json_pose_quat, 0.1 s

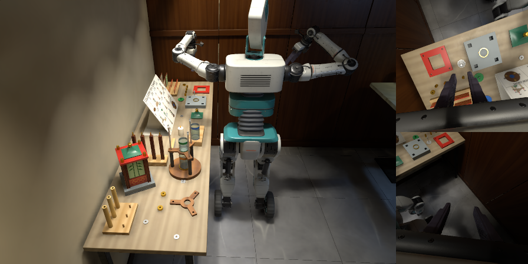R 360 -279 368, 36 35 -86, 70 -71 0, 61. L 544 405 246, -1 -4 -100, -99 17 0, 30. Base. Camera -1538 203 1060, 83 7 -56, 7 -100 -3
{"right": {"position": [0.360, -0.279, 0.368], "rotation": [0.097, -0.892, -0.368, -0.241], "gripper": 0.061}, "left": {"position": [0.544, 0.405, 0.246], "rotation": [0.017, 0.644, -0.765, 0.015], "gripper": 0.030}, "base": [0.000, 0.000, 0.000]}

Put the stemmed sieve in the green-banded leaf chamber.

{"left": {"position": [0.549, 0.408, 0.192], "rotation": [0.010, 0.631, -0.776, 0.008]}}
